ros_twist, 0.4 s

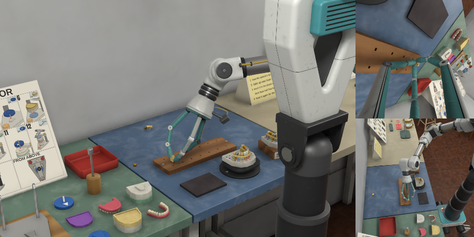R 498 13 41, -2 58 -81, -3 81 58, 6, tips 0 -3 198, 11 5 199, -12 6 199. Base. Camera -753 878 869, 74 -52 -42, -58 -82 -1

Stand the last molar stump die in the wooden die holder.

twist: {linear: {x: -0.002, y: -0.001, z: -0.018}, angular: {x: 0.00, y: 0.00, z: 0.00}}
gripper: {position: 0.000}
thumb: {thumb_x: 0.000, thumb_y: 0.000, thumb_z: 0.000}
index: {index_x: 0.000, index_y: 0.000, index_z: 0.000}
middle: {middle_x: 0.000, middle_y: 0.000, middle_z: 0.000}
cmd_vel: {linear: {x: 0.000, y: 0.000}, angular: {z: 0.000}}
